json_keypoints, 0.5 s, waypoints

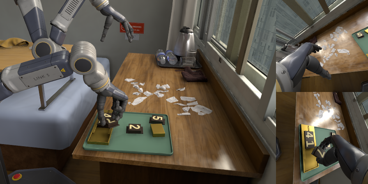R 407 -178 58, -4 -14 -99, 76 63 -12, 36, tips 15 18 124, 24 70 126, 6 69 125, -10 43 56, -22 42 51. L 453 142 252, 0 0 -100, -100 0 0, 96, tips 15 12 123, 21 -106 124, 4 -106 125, -13 -107 122, -28 -104 102. Camera 378 -798 439, 17 89 -41, 99 -17 5
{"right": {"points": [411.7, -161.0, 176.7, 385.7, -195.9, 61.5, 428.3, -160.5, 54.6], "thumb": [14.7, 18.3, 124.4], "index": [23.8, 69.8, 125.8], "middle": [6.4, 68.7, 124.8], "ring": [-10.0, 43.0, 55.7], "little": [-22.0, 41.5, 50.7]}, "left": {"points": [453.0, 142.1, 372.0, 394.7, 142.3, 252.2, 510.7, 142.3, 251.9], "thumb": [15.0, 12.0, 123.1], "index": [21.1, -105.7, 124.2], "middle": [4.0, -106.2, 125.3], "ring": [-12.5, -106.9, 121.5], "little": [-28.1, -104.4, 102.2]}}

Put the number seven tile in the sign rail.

{"right": {"points": [370.6, -180.9, 173.5, 373.2, -222.6, 59.1, 382.6, -183.3, 52.4], "thumb": [16.1, 33.8, 121.7], "index": [22.7, 60.9, 123.8], "middle": [6.2, 63.8, 122.8], "ring": [-10.2, 43.2, 55.6], "little": [-21.3, 40.7, 51.1]}, "left": {"points": [452.7, 142.3, 372.1, 394.6, 142.4, 252.1, 510.6, 142.5, 252.0]}}
